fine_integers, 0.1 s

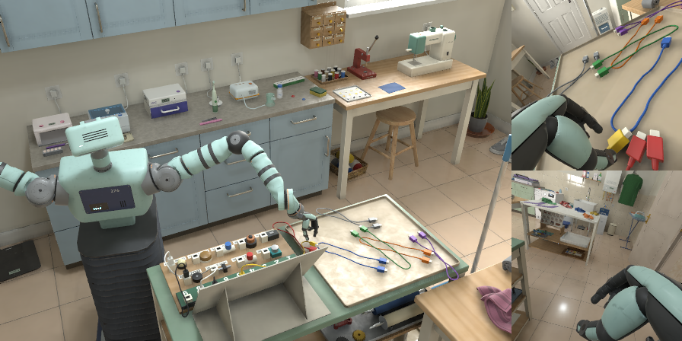R 430 -333 245, 0 50 -86, 100 0 0, 16, tips 12 20 104, 13 59 105, 6 36 62. L 330 745 49, 31 4 -95, 49 -86 13, 15, tips 12 -20 104, 13 -59 105, 6 -36 62. Base. Camera 1745 297 1320, -82 14 -55, 18 98 -2
43034,-33286,24533,-19283,-19235,-5227,1568,1248,1966,10406,1293,5938,10542,569,3650,6199,33010,74524,4908,29466,8137,4928,1497,1247,-1994,10436,1296,-5888,10503,552,-3614,6190,0,0,0

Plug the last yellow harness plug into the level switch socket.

43022,-33308,24532,-19285,-19235,-5227,1572,1258,1964,10402,1216,5990,10577,566,3654,6214,32986,74755,4094,27951,9029,6156,1510,1254,-1980,10438,1290,-5868,10502,549,-3657,6122,0,1,1
